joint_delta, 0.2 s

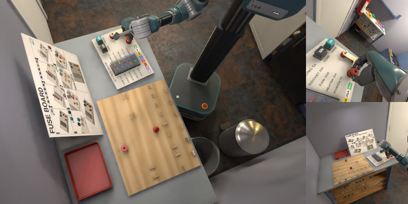R joints -14 10 39 116 -23 -116 89, 187 -487 67, -1 -1 -100, -73 -69 2, 20, tips 14 27 124, 24 61 125, 6 63 125, -10 43 56, -22 42 51. Torso joints 871. Base. Camera 796 -244 1045, -32 -2 -95, -31 95 8

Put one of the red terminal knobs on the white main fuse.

R514489507499481495495486t501504499i500499499m500498499r500500499l500500500 B500500500
